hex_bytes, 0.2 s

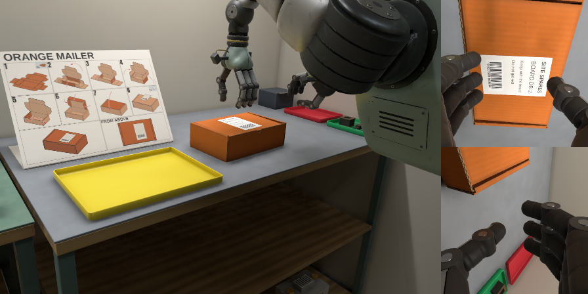R 245 206 1075, -43 58 69, -37 -81 45, 18, tips 0 -19 145, 23 16 146, 0 17 147, -23 17 146. L 48 215 1034, -1 100 -1, -67 0 74, 69, tips 0 44 145, 23 -42 147, 0 -42 147, -23 -42 147. Base. Camera 367, 2 33 94, 100 -5 0

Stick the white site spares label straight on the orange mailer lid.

8098017FE800800800DB58008008008008008008008008008008008009E877871C75F8027FE761800800800800800800800800800800800800800800800
